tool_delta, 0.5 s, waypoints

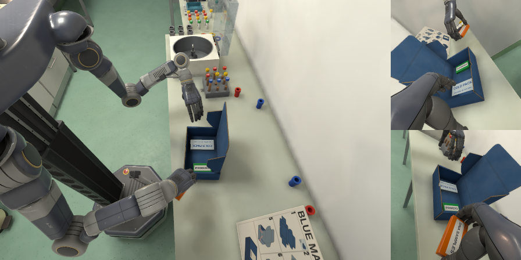R -64 705 231, 0 100 0, 57 0 82, 80, tips 14 -1 125, 21 93 126, 4 94 125, -13 94 121, -28 91 108. L -28 707 596, 7 99 -12, -29 13 95, 96, tips 15 10 124, 22 -104 125, 3 -104 125, -13 -104 122, -28 -103 103. Base. Camera 838, 0 82 57, 100 0 0

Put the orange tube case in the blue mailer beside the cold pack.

R535552497501500541486t501523501i500488501m500493500r501496501 L466543505513511533500t500500500i500500500m500500500r500500500l500500501 B500500500
